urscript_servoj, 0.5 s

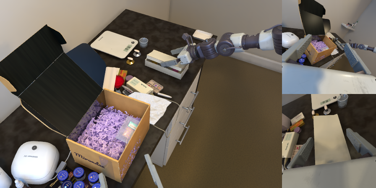R joints 51 68 -79 72 -6 -5 -90, 645 -540 61, 82 -1 -57, -4 -100 -5, 104. L joints -3 62 1 144 -22 -13 -95, 461 161 326, 72 -69 -7, -66 -72 21, 104. Torso joints 691. Camera 308 371 890, 31 -58 -75, -88 -48 0
servoj([0.8927, 1.1885, -1.3827, 1.2609, -0.1052, -0.0813, -1.5719]) # right
rq_move(0) # right
servoj([-0.0486, 1.0806, 0.0111, 2.5074, -0.3822, -0.2311, -1.6649]) # left
rq_move(0) # left
set_torso([0.691])

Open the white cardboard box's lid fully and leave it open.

servoj([0.9337, 1.1903, -1.4370, 1.4054, -0.0781, -0.4245, -1.8373]) # right
servoj([-0.0497, 1.0811, 0.0119, 2.5071, -0.3819, -0.2305, -1.6650]) # left
